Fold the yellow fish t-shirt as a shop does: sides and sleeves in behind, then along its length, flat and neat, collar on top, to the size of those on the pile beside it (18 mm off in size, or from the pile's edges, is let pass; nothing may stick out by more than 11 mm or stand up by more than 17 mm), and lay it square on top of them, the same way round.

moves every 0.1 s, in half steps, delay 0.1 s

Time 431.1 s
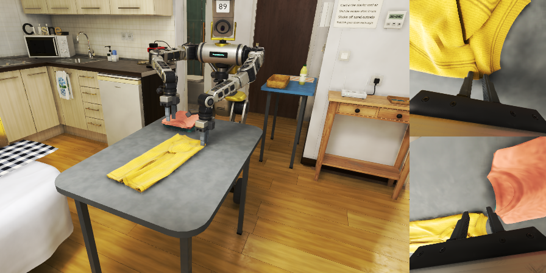C524 R460613560501600493546506588039e433544630 L503632528498600497549504587021e554555576

R504506494 L497504495
R504506494 L497504495499500498495
R503506496 L497504495
R503506496500498500500 L497504495500500500495
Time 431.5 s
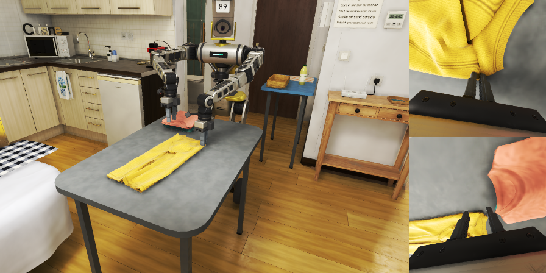C524 R460614559501600493546506588039e435545629 L502632527498600496549504587009e552556577

R503504496 L499502494
R504504495 L499504494
hold
R501502497
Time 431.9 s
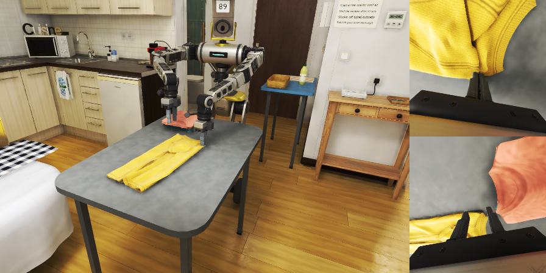C524 R461615559501600493546506589039e436545628 L502632525498600496549504587002e549556578

hold
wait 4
R499502498
hold
hold
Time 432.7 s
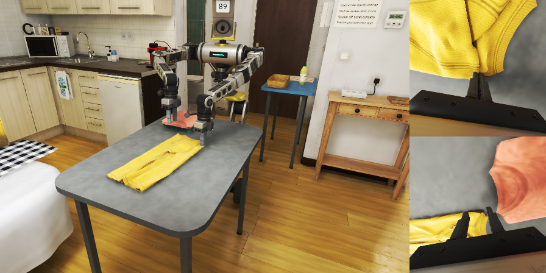C524 R461615558501600493546506589039e436545628 L502632525498600496549504587002e549556578

hold
R506504495501500502500 L500502500502500504500
R512510492 L500502500502500508500
R517514489499502503500 L500502500503500510500
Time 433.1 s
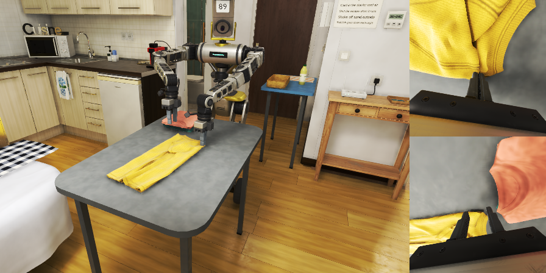C524 R462616557500600494546506589039e438546627 L501632525495600497549505587002e551556578

R519516488497502504503 L500500500504500512500
R520518487497502504500 L502500499504500516500
R522520486497504504500 L502500499505500518500
R520522487497504504500 L500498500505500518500
